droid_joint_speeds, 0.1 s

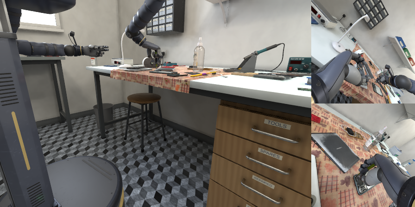R joints 77 13 -111 83 38 -93 129, 587 -105 816, 15 -13 -98, 69 -70 19, 2, tips 15 38 123, 24 57 125, 6 53 123, -10 40 63, -21 40 57. L joints -17 27 7 103 121 -36 -3, 469 231 905, 29 -96 0, -96 -29 0, 35, tips 15 -22 124, 24 -72 125, 6 -72 125, -10 -40 66, -22 -39 59. Torso joints 703. Base. Camera -222 -693 856, 77 56 -29, 59 -81 0

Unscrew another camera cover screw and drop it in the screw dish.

[0.05, 0.14, -0.06, 0.20, -0.13, 0.21, -0.16, 1.00, 0.000, 0.000, 0.000, 0.000, 0.000, 0.000, 0.000, 0.000, 0.000, 0.000, 0.000, 0.000, 0.008, 0.011, -0.012, 0.00, 0.00, 0.00, 0.00, 0.00, 0.00, 0.00, 0.64, 0.000, 0.000, 0.000, 0.000, 0.000, 0.000, 0.000, 0.000, 0.000, 0.000, 0.000, 0.000, 0.000, 0.000, 0.000, 0.000, 0.000, 0.000, 0.00]
